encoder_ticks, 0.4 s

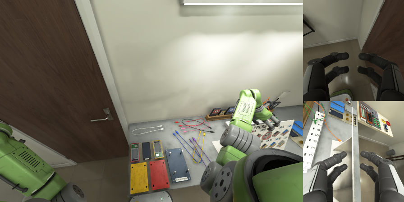R joints 48 22 69 9 -14 -101 151, 347 -761 266, -37 -64 -67, -88 1 47, 33, tips 19 -24 146, 18 25 147, -18 24 147, -18 -25 147. L joints 45 -18 74 84 114 129 -117, 357 590 329, 16 62 -76, 97 -26 0, 20, tips 18 18 131, 18 -18 130, -18 -18 130, -18 18 130. Torso joints 799. Base. Camera 114 -14 800, 71 -11 -69, -15 -99 0
2599,2302,2829,2154,1893,903,3767,33,19,-24,146,18,25,147,-18,24,147,-18,-25,147,2564,1847,2890,2999,3347,3519,712,20,18,18,131,18,-18,130,-18,-18,130,-18,18,130,799,0,0,2048

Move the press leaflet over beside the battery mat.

2605,2272,2831,2164,1882,927,3765,29,19,-23,147,18,23,146,-18,23,146,-18,-23,146,2564,1847,2889,2999,3347,3519,713,20,18,18,131,18,-18,131,-18,-18,131,-18,18,131,799,0,0,2048
